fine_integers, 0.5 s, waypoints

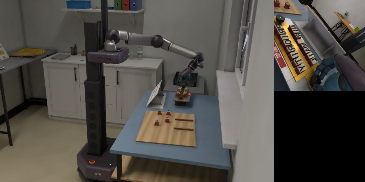R 610 10 78, 0 0 -100, -88 -47 0, 16, tips 13 32 124, 25 65 125, 6 61 124, -10 43 56, -22 42 51. Base. Camera 738 -2013 750, -22 91 -34, 97 24 1
60986,969,7820,26884,-16226,-63,1583,1277,3209,12380,2466,6450,12520,574,6134,12414,-967,4264,5600,-2190,4190,5105,0,0,0

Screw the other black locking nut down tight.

60963,828,8000,28815,-12612,-29,3584,1437,2040,12421,2431,7379,12531,605,7301,12452,-967,4064,5850,-2190,4140,5305,4,-21,-3
